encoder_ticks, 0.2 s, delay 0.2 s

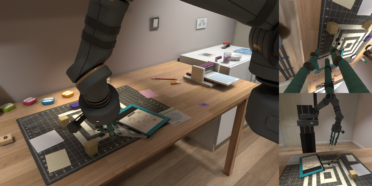R joints -69 22 56 103 -75 42 135, 496 321 118, 42 -33 -84, 66 75 3, 38. Torso joints 823. Camera -11 584 510, 72 -55 -42, -62 -79 -1
1265,2299,2682,3223,1195,2528,3588,38,823

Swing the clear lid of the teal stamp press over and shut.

1286,2473,2478,3439,1098,2297,3677,23,823
